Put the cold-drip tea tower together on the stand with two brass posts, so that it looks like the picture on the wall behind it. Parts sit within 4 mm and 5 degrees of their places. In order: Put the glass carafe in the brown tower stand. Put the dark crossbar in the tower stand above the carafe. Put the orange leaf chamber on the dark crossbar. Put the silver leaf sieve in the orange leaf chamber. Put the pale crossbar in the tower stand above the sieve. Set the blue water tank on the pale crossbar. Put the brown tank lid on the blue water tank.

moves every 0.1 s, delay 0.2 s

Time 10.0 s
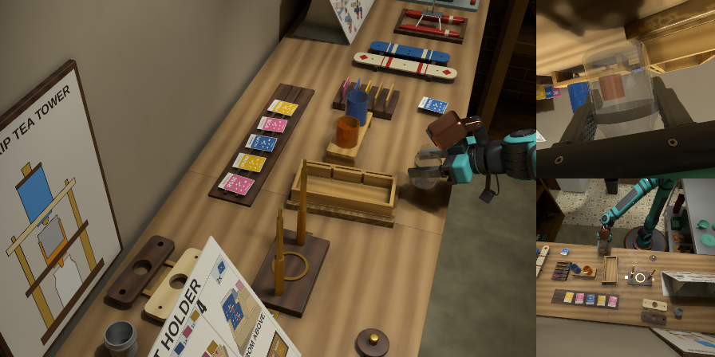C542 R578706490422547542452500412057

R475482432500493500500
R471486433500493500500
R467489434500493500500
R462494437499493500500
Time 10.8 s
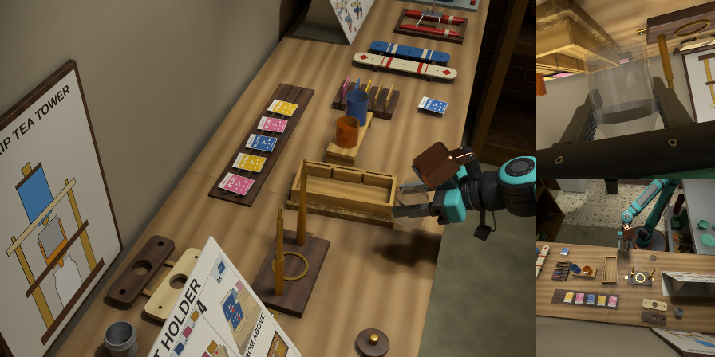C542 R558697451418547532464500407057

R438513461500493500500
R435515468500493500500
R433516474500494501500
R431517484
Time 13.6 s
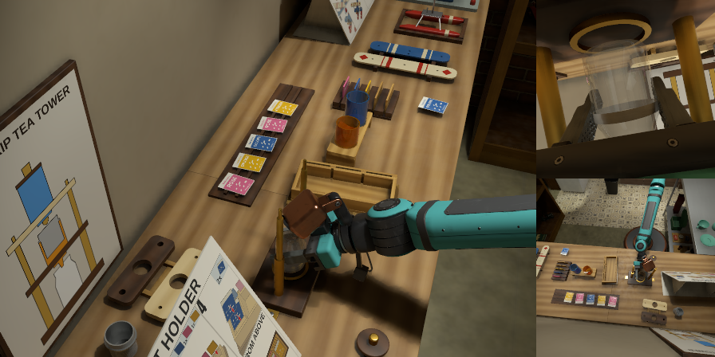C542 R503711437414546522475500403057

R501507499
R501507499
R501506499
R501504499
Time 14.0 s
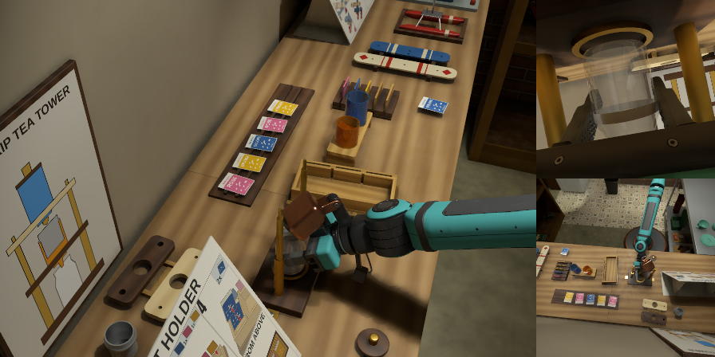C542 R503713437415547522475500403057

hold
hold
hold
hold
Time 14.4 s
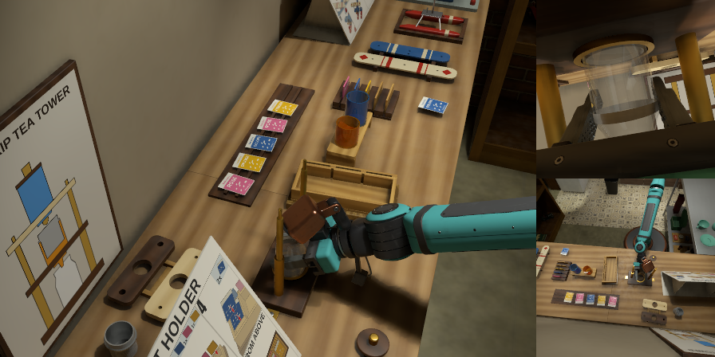C542 R503714437415547522475500403057

R501500500500500500513
hold
hold
hold
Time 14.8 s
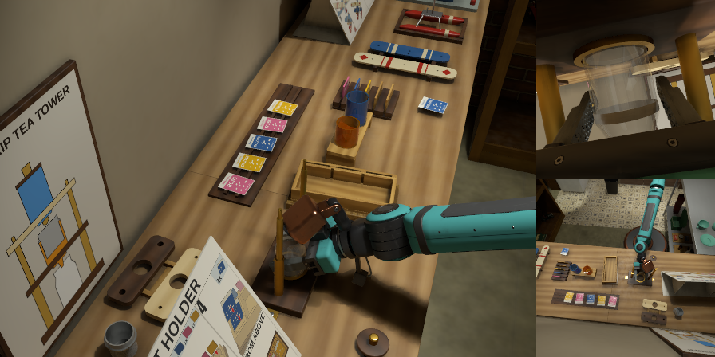C542 R503715437415547522475500403070

R501495499
R500489499
R501478499
R501466499
R506455498
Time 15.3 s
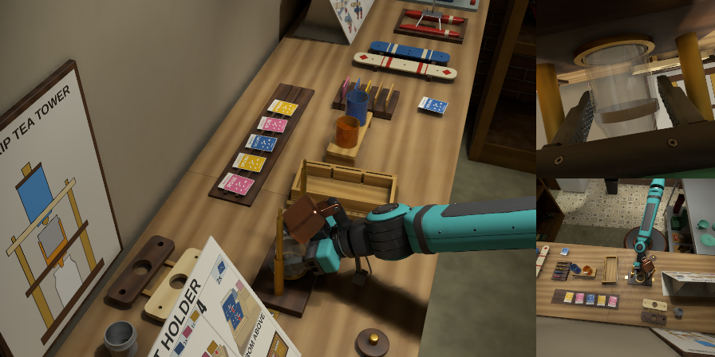C542 R503713437415547522475500403070

R515445496
R530444493500500500503
R546452490
R558461493499502498500
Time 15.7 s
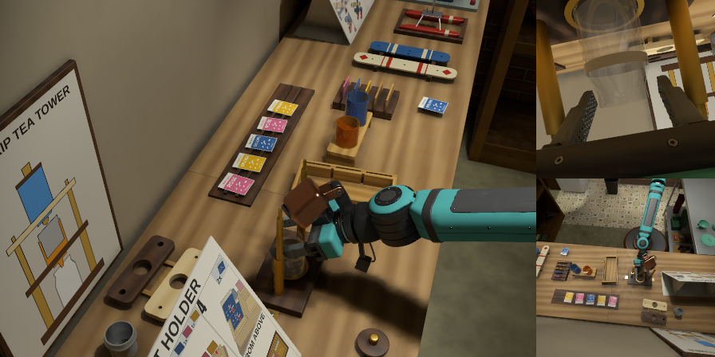C542 R505700437415547522475500403070

R562466502499506496500
R557468516497510492500
R546468527496514488500
R535470535495517486500
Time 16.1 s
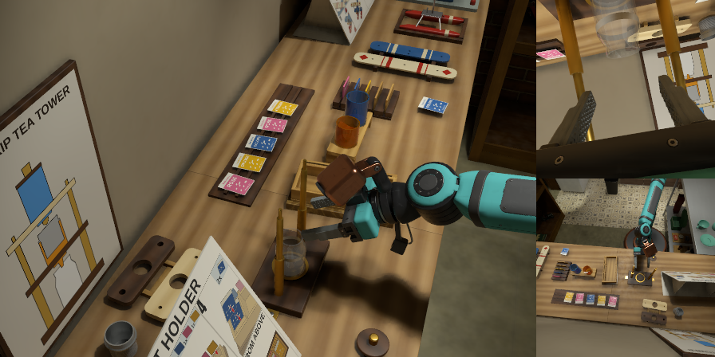C542 R524685436417550525471499404073

R527471539494519485500
R521472541493520484500
R517473542493521484500
R512474542492521485500
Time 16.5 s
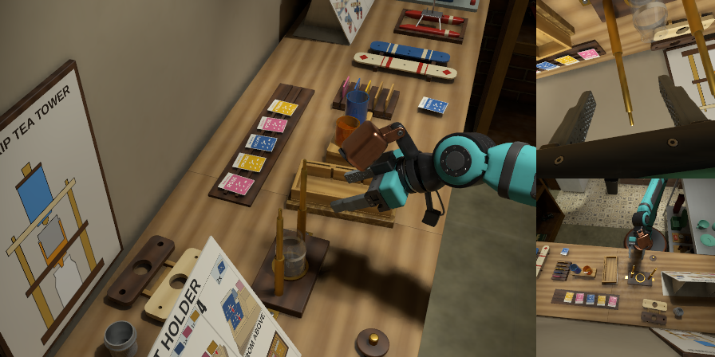C542 R533677445429562533457498410073

R506475542491520486500
R496480540490520486500
R484487536490520487500
R473496528489520487500
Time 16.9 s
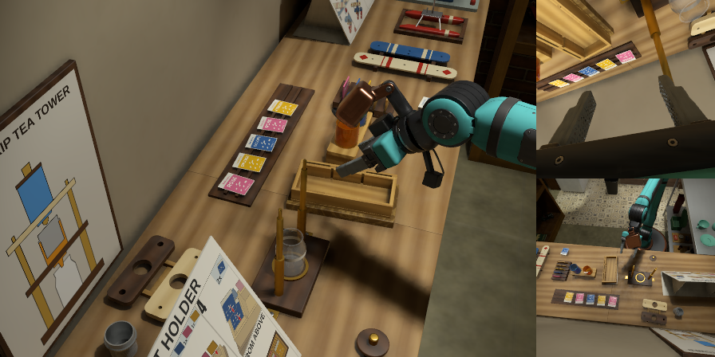C542 R537670458448575540438499421073

R465504520489519488500
R461510511488519489500
R460515504487519490500
R460518498486519491500
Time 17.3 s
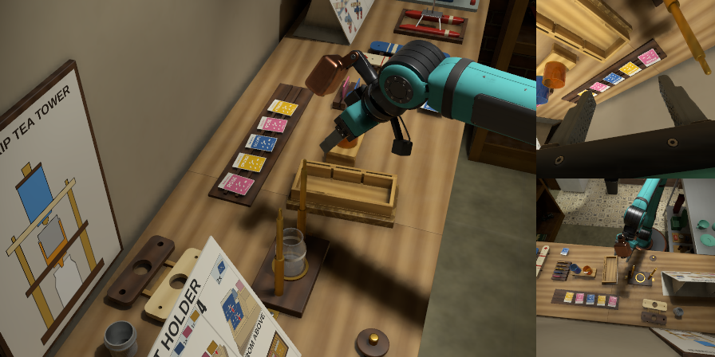C542 R529669467467586539423499436073

R460520495486519491500
R460521492486519492500
R460522491485519493500
R460523489485519494500
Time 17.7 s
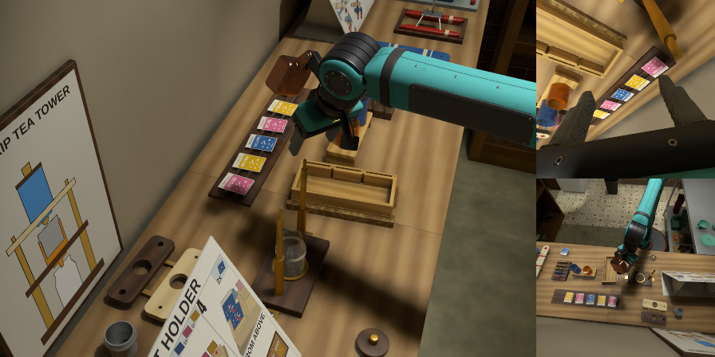C542 R516674467484594530411499454073

R461523489484519494500
R461523488484519495500
R461522488483519496500
R460521488483519497500
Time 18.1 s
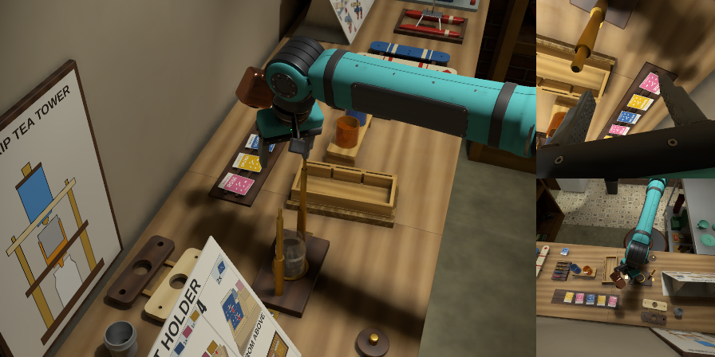C542 R503682464495598517403500474073

R460521487483519498500
R459521487483519499500
R459521487483519500500
R458521487483519501500
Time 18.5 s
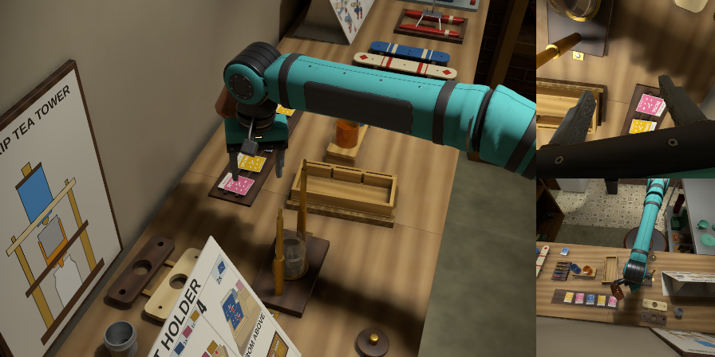C542 R491689461500600499400500495073

R458521488483519502500
R457521488484519503500
R457520488484519504500
R453521487484518504500
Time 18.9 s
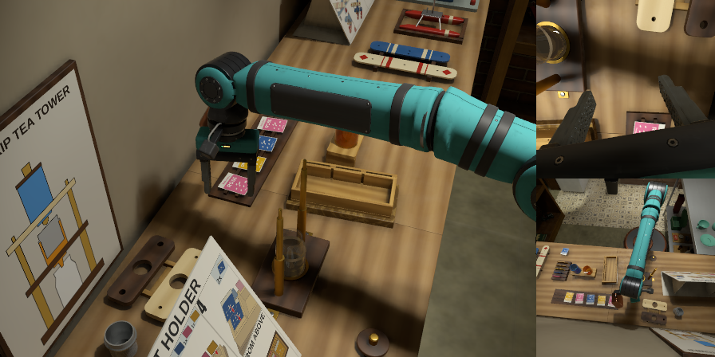C542 R477696457497598481401500516073

R448524487485517505500
R444527487487515505500
R444528488491511504500
R451524489494507503500
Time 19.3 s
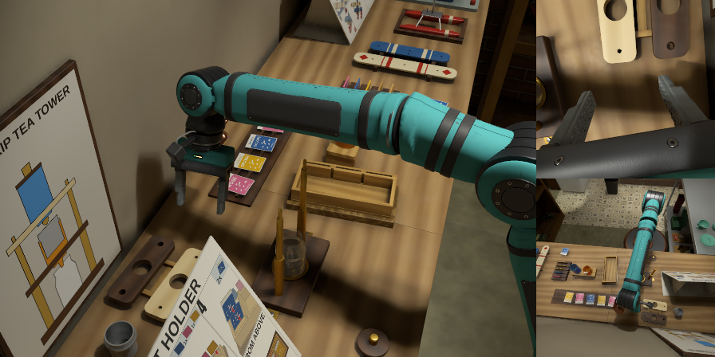C542 R461704453488593466406500534073

R463518492
R476511495
hold
hold
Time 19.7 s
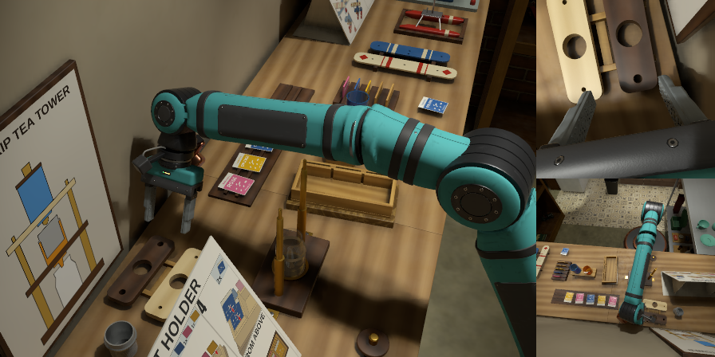C542 R446712450483591461409501542073

hold
hold
R501503499
R501508500
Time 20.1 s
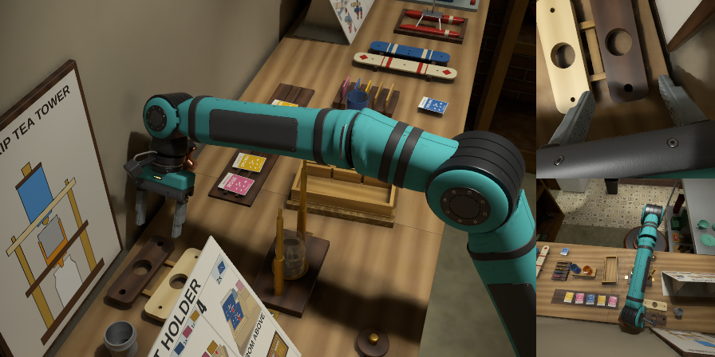C542 R444712450482590461409500542073

R501517499
R501523500
R501525499
R501523500
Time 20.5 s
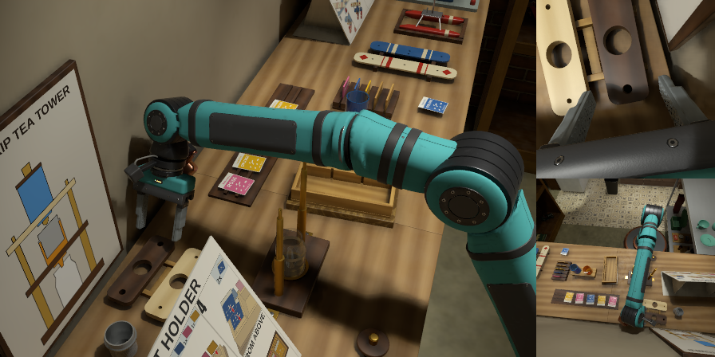C542 R444717450482590461409500542073

R502518500
R502513500
R502507500501500500500
R501503499
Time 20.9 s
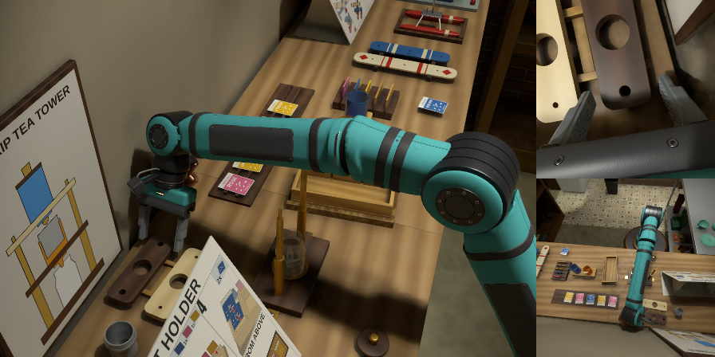C542 R444724450482590461409500542073

hold
R501499499500500500475
hold
hold
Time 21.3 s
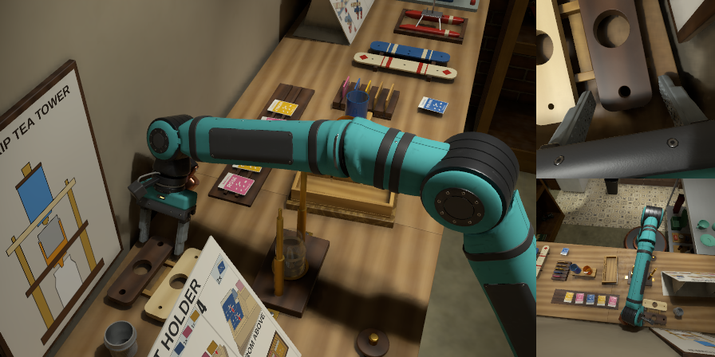C542 R444725450482591462409500542065

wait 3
R501492500500500501490
R501484500
R505470500
R510457500
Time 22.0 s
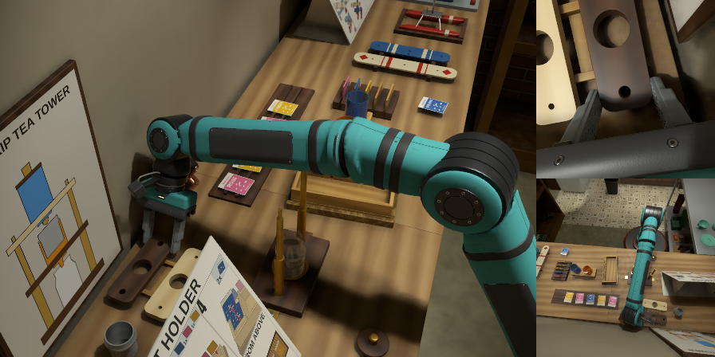C542 R444724450482591462409500542055

R520446500
R530439500500499500500
R538438500
R544438500500498500500
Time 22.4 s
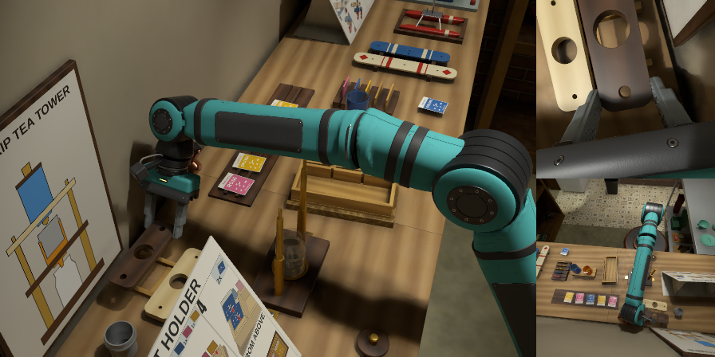C542 R449710450482591462409499542055

R547440501500498500500
R550442501500497500500
R552444500
R555446500500497499500
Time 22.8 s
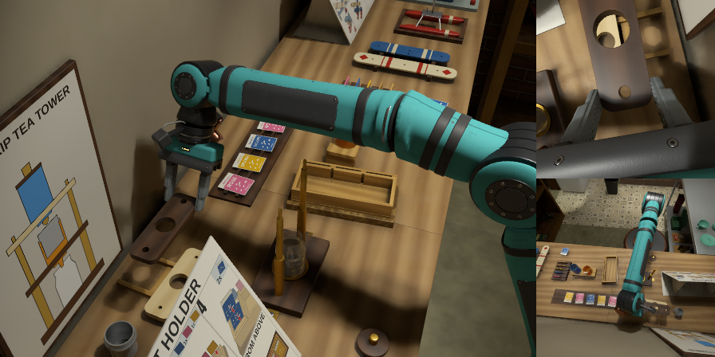C542 R463691450482591462408499540055

R557449500
R560452501500498499500
R563457501500498499500
R565461501500498500500
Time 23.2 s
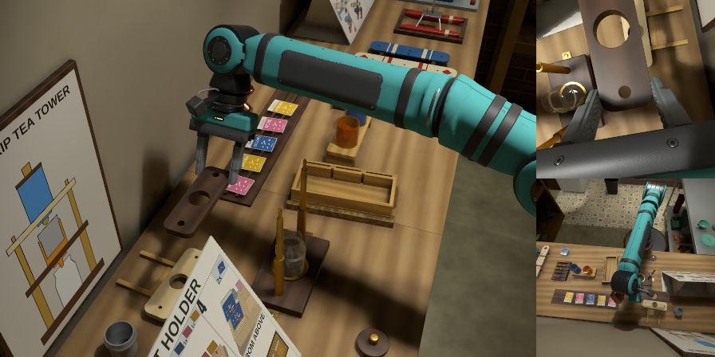C542 R480675450484591461407500538055

R568466500500498500500
R569473501
R563484501
R554496501500499499500
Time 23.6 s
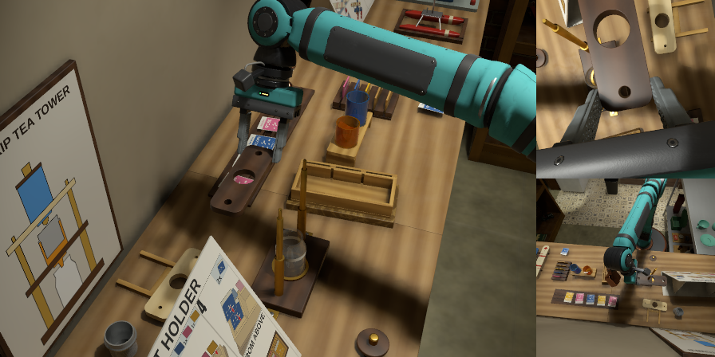C542 R500664451484591461407499536055

R539503500
R524506500
R513504500
hold
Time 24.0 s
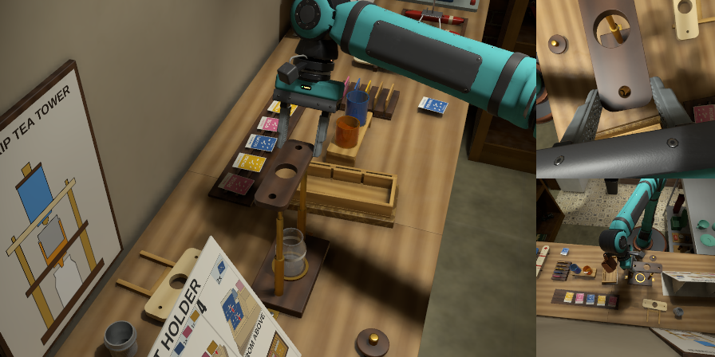C542 R514664451485591461407500536055

hold
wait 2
R501501499
R501504499499500501500
R502507499
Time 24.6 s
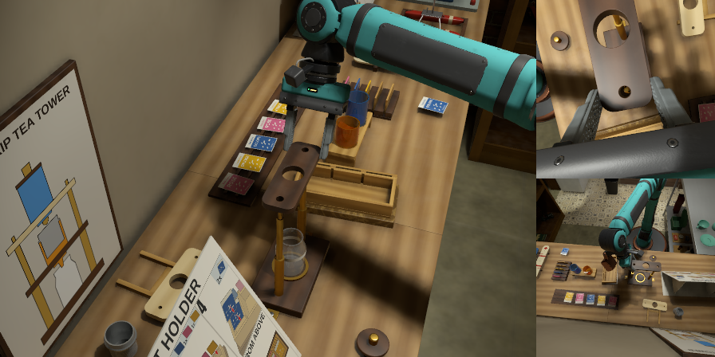C542 R515665451486591461406500535055

R502510499
R502513499
R501516499
R501515500
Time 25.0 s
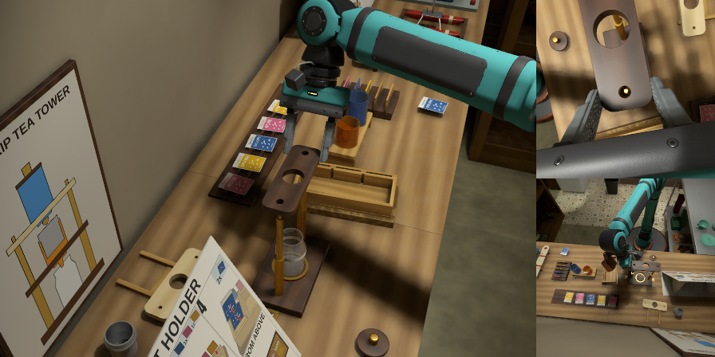C542 R516667451485591460406500535055

R501512500
R501509500
R502506499
R501503499
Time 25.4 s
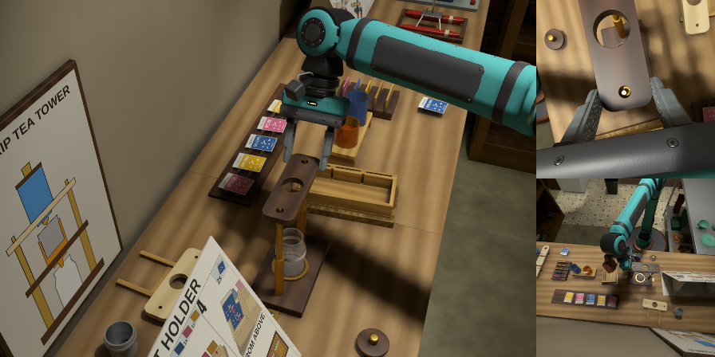C542 R515672451485591460406500535055

hold
hold
hold
R501504500
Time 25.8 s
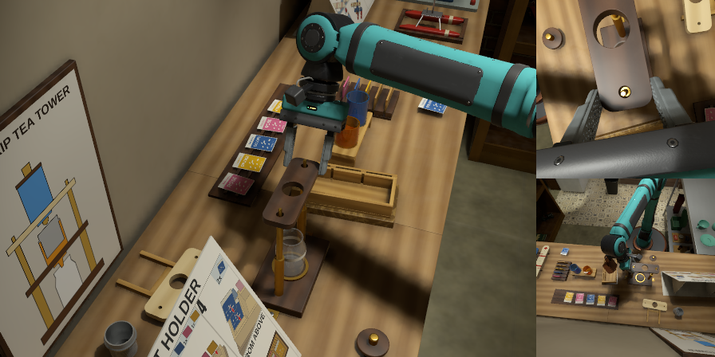C542 R515674451485591460406500535055

R501510500
R502518500
R502525499
R501532499
R501537499
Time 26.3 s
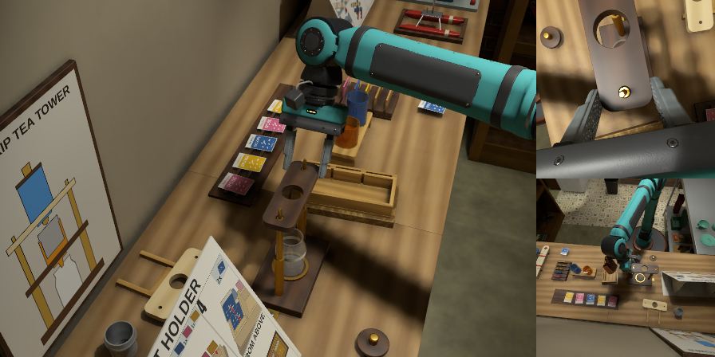C542 R515677451485590460406500535055

R501538500
R501535500
R501529500
R502523499
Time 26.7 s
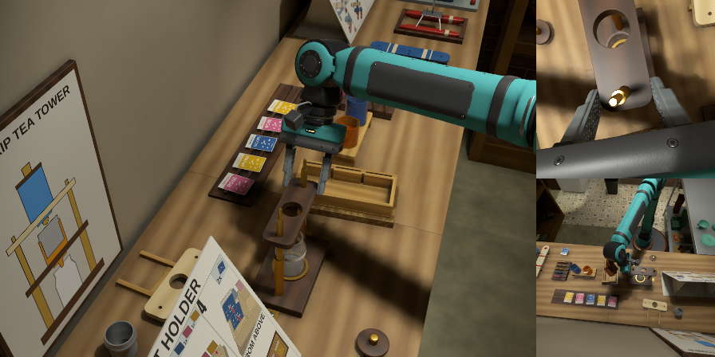C542 R515689451485590460406500535055

R501516499
R501511499
hold
hold
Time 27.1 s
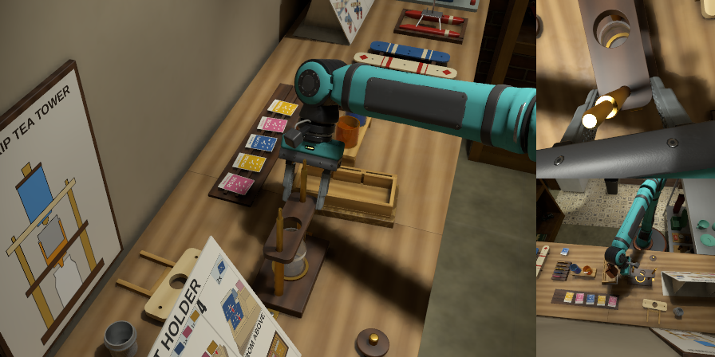C542 R515697451485591460406500535055

hold
R501500500500500500513
hold
hold
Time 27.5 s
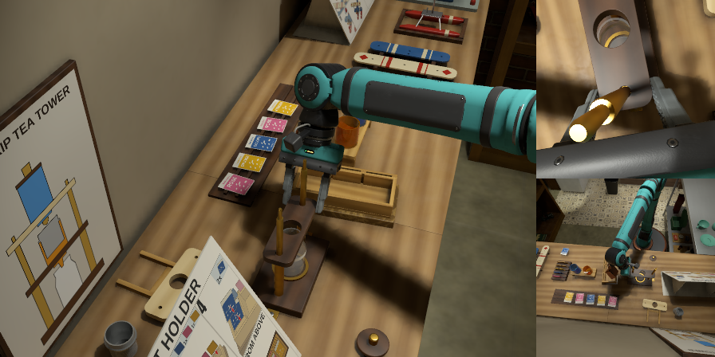C542 R515698451485591460406500535055

hold
R502498500
R503495505
R506493511
R510489522
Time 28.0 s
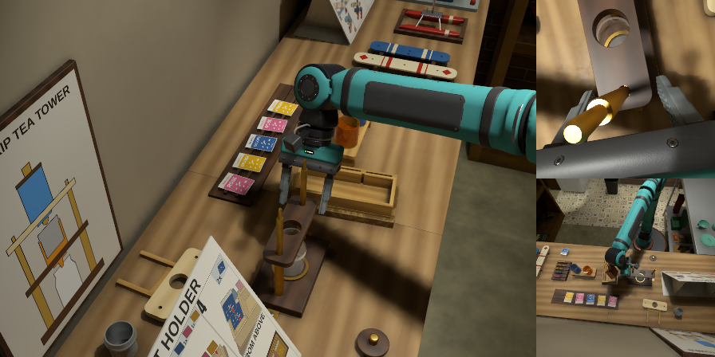C542 R516698451485591460406500535068

R514487532502499500500
R519489539506497498500
R521493542512494496500
R521497539517491495500
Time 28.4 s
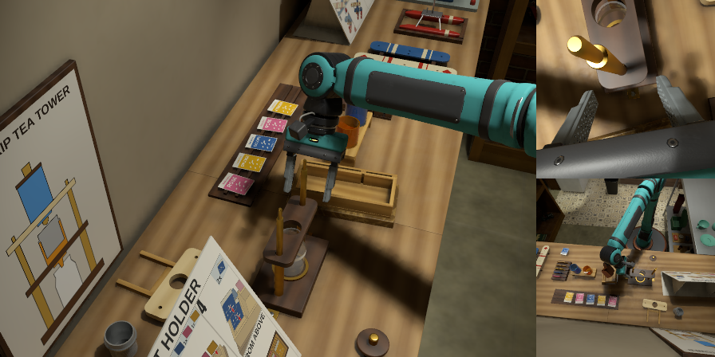C542 R519695460486591462406500534068

R520500535520489494508
R518501532522489494500
R518502531523488495500
R517502531523488495500
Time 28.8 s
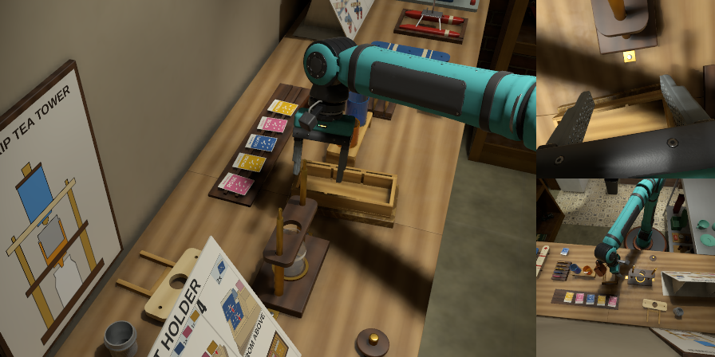C542 R525695471494598479403500525076

R517502531523488496500
R516502531523488497500
R517502530524488498500
R516502530524488499500
